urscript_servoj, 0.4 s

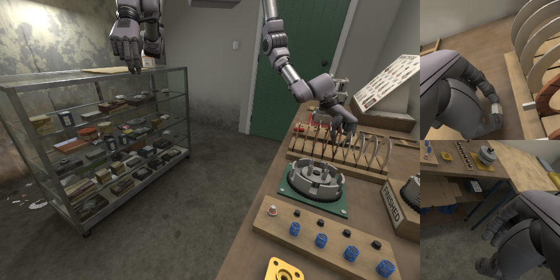R joints -6 14 126 10 -83 8, 431 -315 1087, 0 0 -100, 100 0 0, 24, tips 15 27 124, 22 66 126, 5 66 125, -11 41 66, -27 38 60. L joints 17 7 44 -32 -36 91, 537 400 836, 22 -15 -97, -44 -90 4, 5, tips 15 -32 125, 22 -60 126, 5 -43 67, -12 -41 60, -27 -39 54. Torso joints 662. Base. Camera 1050 -180 1143, -88 14 -46, 15 99 1
servoj([-0.0967, 0.2457, 2.2029, 0.1799, -1.4452, 0.1462]) # right
rq_move(191) # right
set_thumb([0.015, 0.027, 0.124]) # right
set_index([0.022, 0.066, 0.126]) # right
set_middle([0.005, 0.066, 0.125]) # right
set_ring([-0.011, 0.041, 0.066]) # right
set_little([-0.027, 0.038, 0.060]) # right
servoj([0.2936, 0.1169, 0.7612, -0.5606, -0.6356, 1.5842]) # left
rq_move(243) # left
set_thumb([0.015, -0.032, 0.125]) # left
set_index([0.022, -0.060, 0.126]) # left
set_middle([0.005, -0.043, 0.067]) # left
set_ring([-0.012, -0.041, 0.060]) # left
set_little([-0.027, -0.039, 0.054]) # left
set_torso([0.662])
set_base([0.000, 0.000, 0.0000])

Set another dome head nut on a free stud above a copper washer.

servoj([-0.0976, 0.2456, 2.2032, 0.1796, -1.4450, 0.1462]) # right
set_thumb([0.015, 0.027, 0.125]) # right
set_middle([0.005, 0.067, 0.125]) # right
set_ring([-0.012, 0.040, 0.066]) # right
set_little([-0.027, 0.038, 0.059]) # right
servoj([0.2723, 0.1165, 0.8072, -0.5514, -0.6681, 1.5846]) # left
rq_move(255) # left
set_thumb([0.016, -0.037, 0.124]) # left
set_index([0.021, -0.054, 0.124]) # left
set_ring([-0.011, -0.041, 0.060]) # left
